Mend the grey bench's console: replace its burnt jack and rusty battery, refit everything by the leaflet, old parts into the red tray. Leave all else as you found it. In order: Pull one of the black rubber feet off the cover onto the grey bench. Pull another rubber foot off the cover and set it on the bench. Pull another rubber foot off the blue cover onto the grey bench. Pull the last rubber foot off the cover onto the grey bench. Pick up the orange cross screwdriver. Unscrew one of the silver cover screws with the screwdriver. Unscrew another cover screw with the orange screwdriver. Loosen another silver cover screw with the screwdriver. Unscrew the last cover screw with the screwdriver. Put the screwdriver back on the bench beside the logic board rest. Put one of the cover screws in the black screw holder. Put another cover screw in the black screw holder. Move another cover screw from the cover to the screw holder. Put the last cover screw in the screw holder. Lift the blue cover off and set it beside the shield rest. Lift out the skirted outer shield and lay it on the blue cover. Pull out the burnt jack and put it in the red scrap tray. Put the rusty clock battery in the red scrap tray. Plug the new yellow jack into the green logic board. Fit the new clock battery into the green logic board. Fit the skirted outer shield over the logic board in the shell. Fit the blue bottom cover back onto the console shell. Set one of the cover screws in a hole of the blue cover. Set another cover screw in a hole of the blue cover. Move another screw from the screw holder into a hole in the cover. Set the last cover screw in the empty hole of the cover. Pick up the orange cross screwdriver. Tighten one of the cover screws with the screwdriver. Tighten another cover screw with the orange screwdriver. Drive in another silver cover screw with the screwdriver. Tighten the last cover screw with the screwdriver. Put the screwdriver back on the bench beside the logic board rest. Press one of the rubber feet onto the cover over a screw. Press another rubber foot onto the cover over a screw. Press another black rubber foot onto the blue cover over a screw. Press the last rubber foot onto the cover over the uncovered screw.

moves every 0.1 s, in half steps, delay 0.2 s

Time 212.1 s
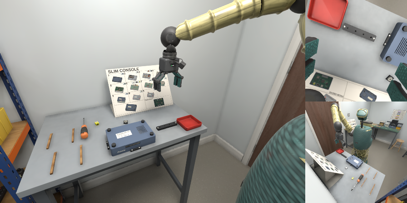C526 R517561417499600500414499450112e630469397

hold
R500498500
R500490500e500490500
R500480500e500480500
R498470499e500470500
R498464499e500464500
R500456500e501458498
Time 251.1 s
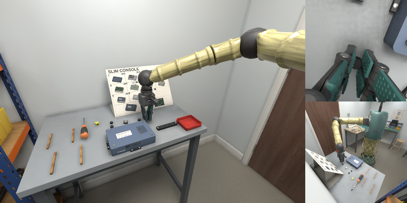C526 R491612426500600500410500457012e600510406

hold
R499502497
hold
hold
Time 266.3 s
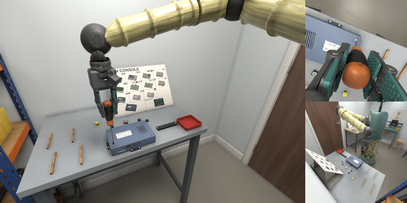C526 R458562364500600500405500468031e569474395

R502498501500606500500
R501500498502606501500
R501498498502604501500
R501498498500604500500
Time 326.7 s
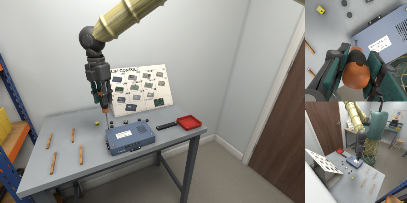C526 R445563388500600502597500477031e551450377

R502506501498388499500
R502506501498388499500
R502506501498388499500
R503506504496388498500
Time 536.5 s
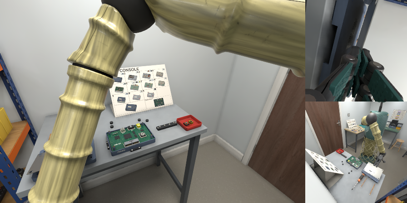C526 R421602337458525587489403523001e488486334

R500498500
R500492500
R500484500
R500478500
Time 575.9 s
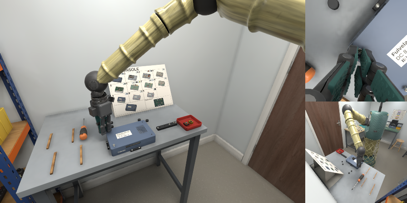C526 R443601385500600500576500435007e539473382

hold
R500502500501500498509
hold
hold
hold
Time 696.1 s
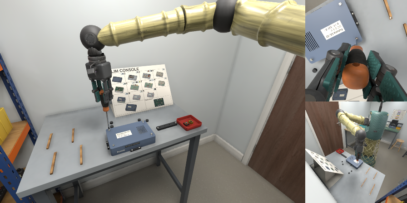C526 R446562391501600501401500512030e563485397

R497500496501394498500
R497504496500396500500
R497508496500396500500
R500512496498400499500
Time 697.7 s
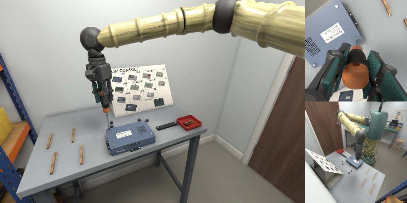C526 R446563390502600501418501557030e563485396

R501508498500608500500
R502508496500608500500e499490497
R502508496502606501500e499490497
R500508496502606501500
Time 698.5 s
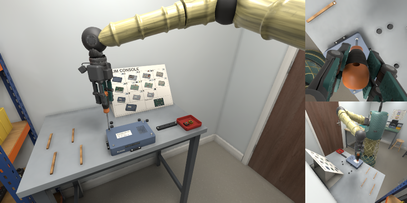C526 R447563389501600498556501583030e562477394

R497508496500608500500
R496508498500608500500
R496508498500608500500e491480491
R498508499500610500500e490480490
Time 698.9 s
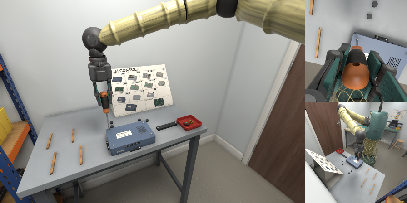C526 R446563389499600498598501521030e561472392

R498508499500610500500e489476487
R497508501500610500500
R497508501501596498500
R500508500501556498500
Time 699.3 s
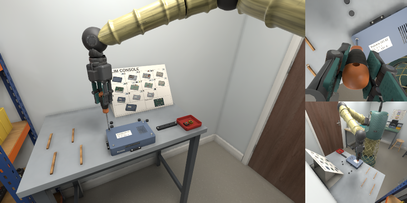C526 R445563389498600499585501447030e560466389

R500508500
R502508501500510500500
hold
hold
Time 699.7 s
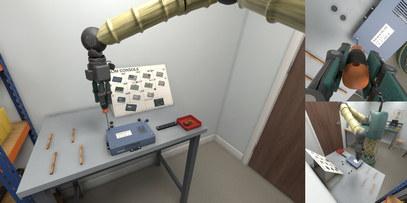C526 R445563389498600500572501430030e559464388

R501508498501494498500
R501504498501480498500
R503498499500476500500
R502490501498482499500
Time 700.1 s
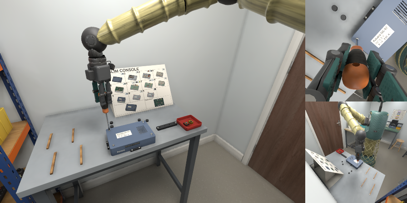C526 R445563389498600500577501436030e559465388

R500484500498490499500
R499484497500490500500
R503484499500462500500
R506484501500428500500
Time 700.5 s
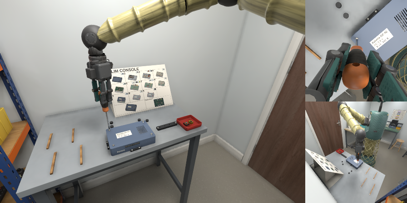C526 R445561389498600499583501445030e560465389

R511490506500408500500
R514494508500400500500
R519496510498396499500
R526496511498396499500
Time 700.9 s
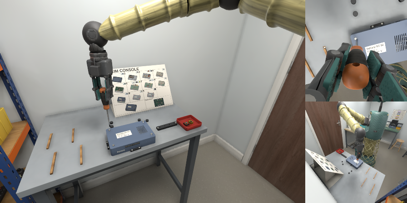C526 R448559390499600498600501504030e564469391

R528496515500398500500
R532498517500396500500e535528519
R535498519500396500500e537530520
R537498520498396499500
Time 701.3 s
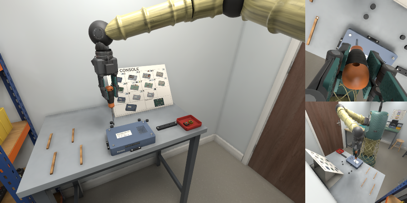C526 R454558393501600498568501573030e570474395

R540498519498396499500
R540500519500398500500
R539498521500400500500
R539498521501402498500
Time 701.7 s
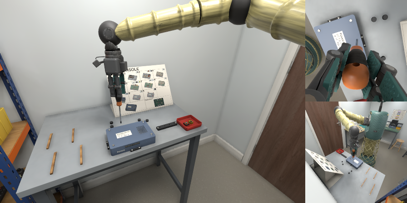C526 R462558398501600499498501600030e579479399

R539500521501400498500
R539500521498400499500
R538498518498400499500e543522509
R535498519500402500500e541522508
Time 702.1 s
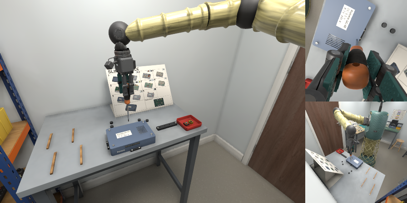C526 R471558403502600501431501572030e588482401

R534502518500400500500e537518506
R529502513498400499500e531516505
R527502512501402498500e534516504
R523502512501402498500
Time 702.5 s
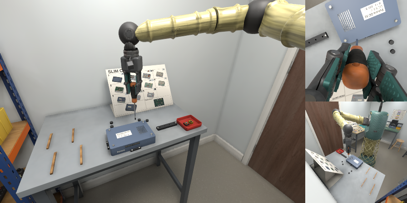C526 R478558407501600501400501507030e596486402

R519500510500400500500
R512500507498398499500
R510502503500398500500
R506502501500420500500
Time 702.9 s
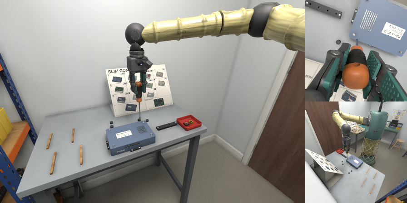C526 R482559409499600502422501437030e602489403

R503502499500460500500
R500500500
hold
hold
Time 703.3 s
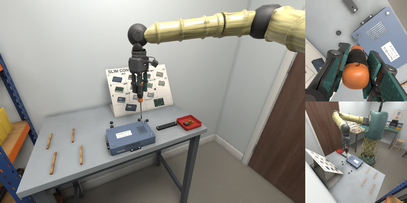C526 R483559410499600502450501413030e603490403

R506500492
R514504487501500498500
R512506490
R505506496500496500500
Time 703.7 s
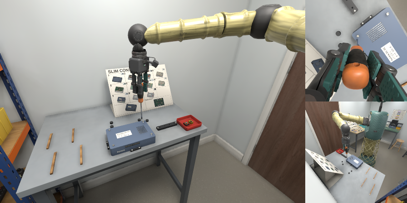C526 R485560409499600502450501414030e604490403

R499512497500474500500e501514503
R499518497500462500500
R500512500500510500500
R501508503500570500500
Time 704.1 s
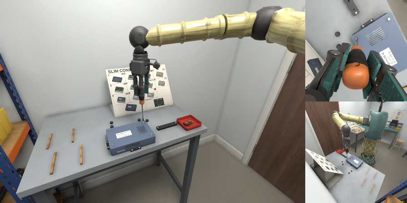C526 R485562408499600502464502407030e605492404

R501508503500598500500
R501508503500604500500
R502508501500606500500e496498500
R502508501500606500500e496500500
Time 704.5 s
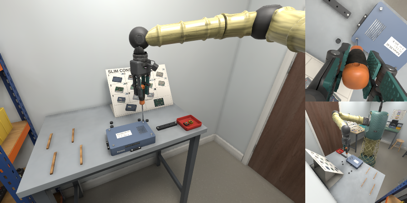C526 R485562408500600502417501445030e604490403

R502508501500606500500e498496499
R502508501500606500500e498496499
R503508499502606501500e503496499
R503508499502606501500
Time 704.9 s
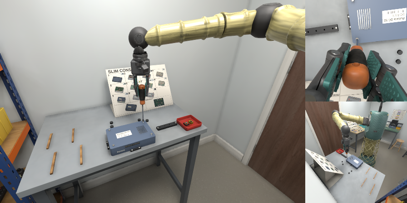C526 R486562409502600501402501519030e603489403

R503508499500606500500
R503508499500606500500
R502508496502606501500
R502508496502606501500
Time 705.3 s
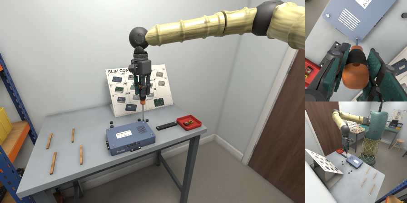C526 R487562409502600499443502582030e604487403

R501508498500606500500e503498499
R501508498500606500500e500500500
R499508497502604501500e503496499
R500508496503606499500
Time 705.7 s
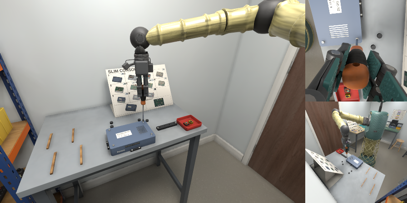C526 R487562408501600498517502599030e604485402

R499508497503606499500
R499508497502606501500
R499508497502606501500
R496508498503606499500e496492498
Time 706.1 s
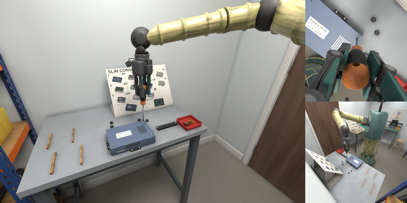C526 R487562407499600498581502559030e605482401

R496508498501606498500
R496508500501606498500
R498508499502606501500
R497508501502606501500
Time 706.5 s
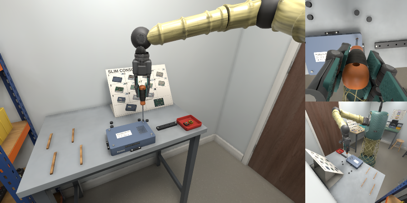C526 R486562407498600499599501486030e604480401

R496508503501606498500
R496508503501586498500e490490497
R500508500501544498500
R502508501500514500500
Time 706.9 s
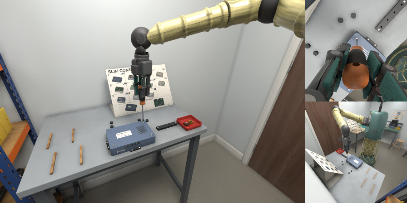C526 R485562407498600500565501424030e603476400

hold
R500508500501502498500
hold
hold
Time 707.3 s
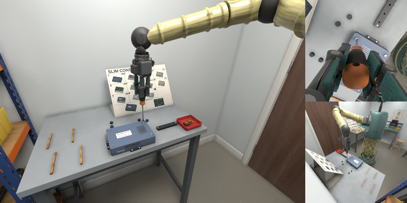C526 R486562407497600500560502420030e603476400

R500498500500480500500
R502490501500454500500
R503490499500428500500
R502492496500408500500
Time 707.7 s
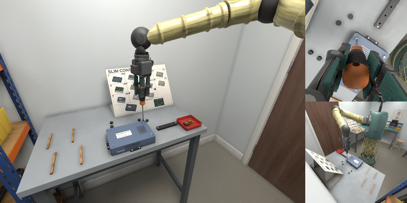C526 R486562407497600500568502427030e603476400

R501496498500398500500
R502498501498394499500e502520505
R504500502498394499500
R504500502500396500500
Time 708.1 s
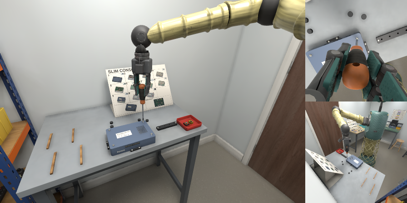C526 R486561407499600498600501497030e604480401

R502498501500396500500
R501500498500396500500
R500500500500396500500e500516504
R499498502500394500500
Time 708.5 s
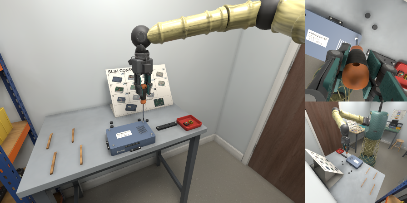C526 R487561408500600498574502568030e605482401

R499498502500396500500
R497498501500396500500
R497500501500396500500
R497500501500396500500e498514504
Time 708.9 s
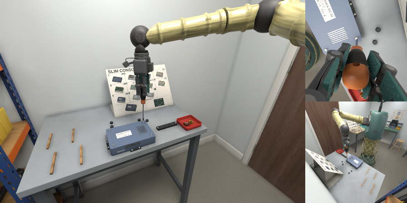C526 R487561408501600499504501600030e604485402

R497498501500394500500
R497500501498394499500
R496498500500396500500
R496498498500396500500e501514503
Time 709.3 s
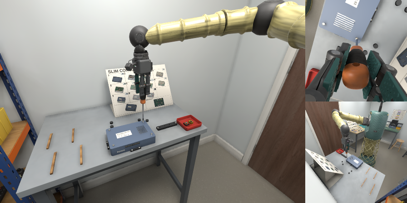C526 R486561409502600500432501574030e604487403

R496498498501396498500
R498500499500396500500
R496498498500394500500
R497500496500396500500
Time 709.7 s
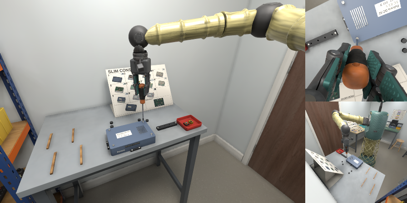C526 R486561409501600502400501505030e604489403

R498502495500396500500
R498508495498396499500e501514503
R498512495498398499500e503520504
R499512497500458500500
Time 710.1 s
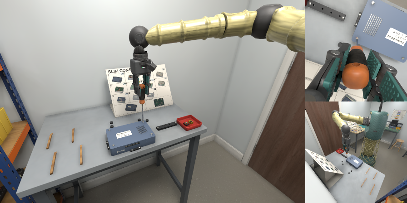C526 R485562408500600502426501433030e604491403

R500508500502542501500
R501508503500590500500
R500508504500604500500
R503508504500606500500
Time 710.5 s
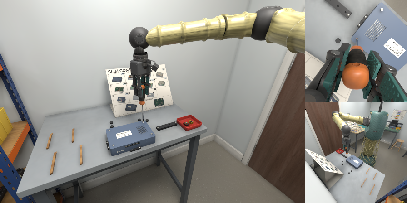C526 R485562408500600502419502442030e604491403

R504508502502608501500e500500500
R504508500502606501500
R504508502502606501500
R502508501500608500500
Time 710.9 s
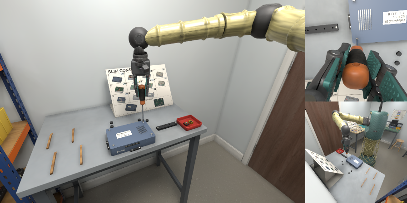C526 R486562409501600501401501515030e604489403

R503508499500608500500
R503508499503606499500e500500500
R504508497502608501500e500500500
R503508499502608501500
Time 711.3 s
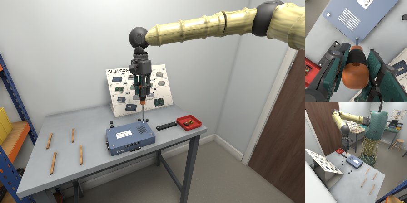C526 R486562409502600500440501580030e604488403

R502508496500606500500
R502508496501606498500
R500508496503608499500
R499508497502606501500e503496499
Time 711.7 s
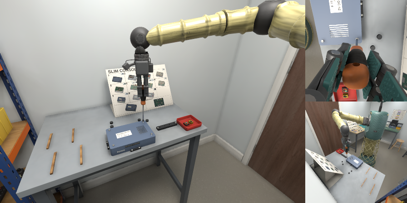C526 R487562408501600498513502599030e604485402

R499508497500606500500e500500500
R499508497500606500500
R499508497503606499500
R497508496503608499500
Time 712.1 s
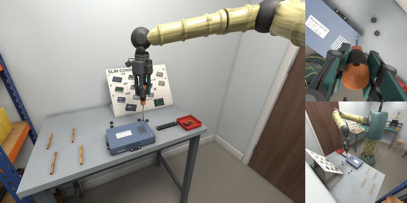C526 R487562408500600498579502561030e605484402

R496508498501608498500
R498508499500608500500
R497508501500606500500e496492498
R497508501500606500500e495490497
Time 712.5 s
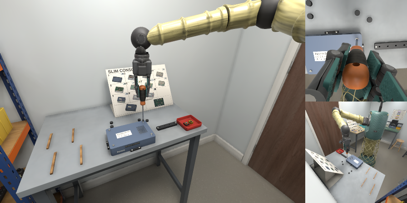C526 R486562407498600499599502488030e604480401

R497508501501608498500e493488496
R497508501501592498500
R500508500501550498500
R500508500500516500500
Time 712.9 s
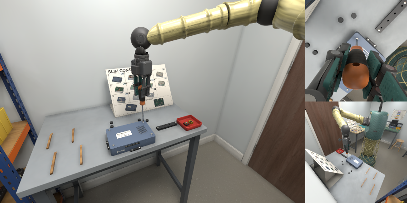C526 R486562407498600500566501425030e603478400

R502508501500504500500
hold
R500504500501494498500
R500496500501474498500
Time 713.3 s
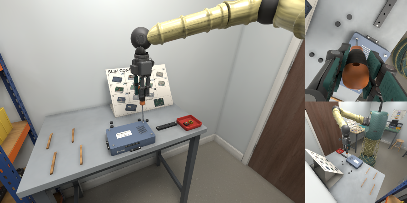C526 R486562407497600500561502420030e603477400

R500490500500450500500
R503490499500422500500
R504494497500404500500
R503498499498398499500e502518505
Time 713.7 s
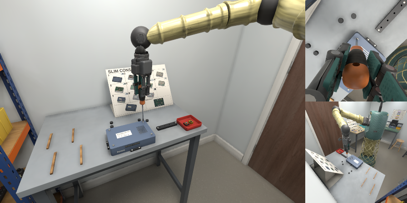C526 R486561407498600500585502447030e604478400

R502500501498400499500
R502500501500400500500
R503498499500396500500
R503498499500396500500e503514504
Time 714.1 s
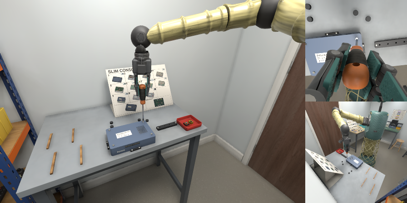C526 R487561407499600498598501520030e605481401

R501498503500396500500
R501500503500396500500
R499500502500394500500e498514504
R498498499500394500500
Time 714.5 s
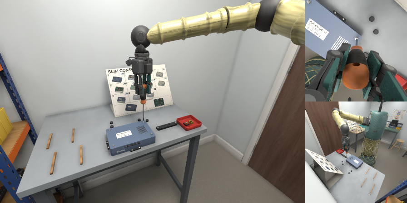C526 R487561408500600498556501583030e605484402

R499498502498394499500
R499498502498396499500
R497500501500396500500e498516504
R496500500500396500500
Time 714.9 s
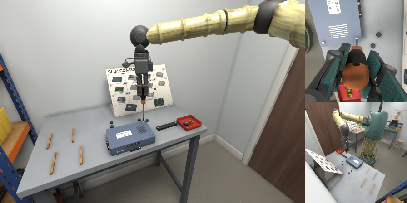C526 R487561409502600499481502598030e604486402

R496498500500394500500
R496498500500394500500
R496498498500396500500
R496498498500396500500
